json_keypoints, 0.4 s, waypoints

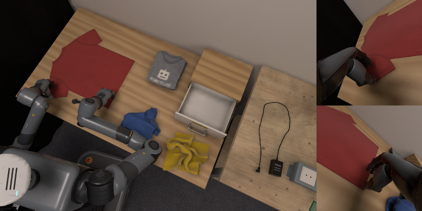R 482 -30 51, 0 0 -100, 98 -17 0, 34, tips 17 22 123, 26 72 125, 6 72 125, -15 73 121. L 452 276 48, 0 0 -100, -93 -36 0, 34, tips 17 -21 124, 26 -71 125, 6 -72 124, -15 -72 121. Base. Camera 173 -415 1196, 29 8 -95, 26 -97 0
{"right": {"points": [481.5, -30.6, 170.8, 455.3, -25.5, 50.8, 508.1, -34.8, 50.9], "thumb": [17.0, 21.5, 123.3], "index": [25.8, 71.7, 124.8], "middle": [5.6, 71.7, 124.6], "ring": [-14.9, 72.6, 121.2]}, "left": {"points": [452.8, 275.9, 167.7, 427.2, 266.2, 47.9, 477.3, 285.3, 47.6], "thumb": [17.1, -21.5, 123.8], "index": [25.8, -71.4, 124.7], "middle": [5.6, -71.8, 124.2], "ring": [-14.8, -72.2, 121.1]}, "base": [0.0, 0.0, 0.000]}

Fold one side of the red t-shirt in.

{"right": {"points": [477.6, -23.3, 162.7, 451.4, -18.0, 42.7, 504.2, -27.8, 42.7], "thumb": [17.1, 21.5, 123.3], "index": [25.8, 72.6, 124.9], "middle": [5.6, 71.9, 124.7], "ring": [-15.3, 72.5, 121.2]}, "left": {"points": [451.3, 281.4, 161.1, 425.2, 271.1, 41.3, 475.3, 291.1, 40.8], "thumb": [17.1, -21.2, 123.8], "index": [25.4, -71.6, 124.7], "middle": [5.6, -71.9, 124.2], "ring": [-15.3, -72.1, 121.2]}}
